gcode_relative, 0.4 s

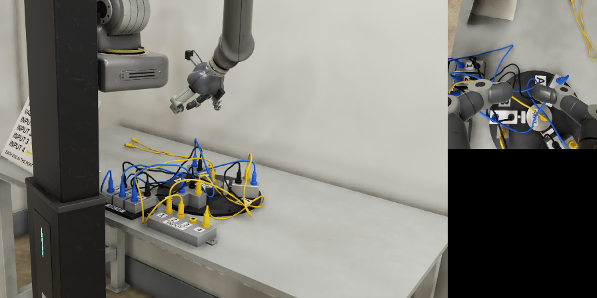R 288 37 280, -14 64 -76, 97 24 3, 22, tips 0 -24 158, 30 125 157, 0 22 160, -30 124 158. Base. Camera -589 -1224 636, 61 74 -30, 78 -62 6

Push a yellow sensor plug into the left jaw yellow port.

G91 G1 X3.7 Y40.7 Z-36.7 A-6.0 B-4.4 C18.1 S22.0
